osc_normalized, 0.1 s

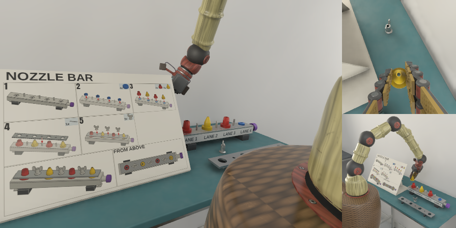R 646 46 110, 14 53 -83, 97 -25 0, 24. Base. Camera 0 247 289, 89 -37 -25, -37 -93 6

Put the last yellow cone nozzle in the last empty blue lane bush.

[-0.011, -0.137, 0.031, -0.003, 0.012, -0.061, 0.78, 0.000, 0.000, 0.000]
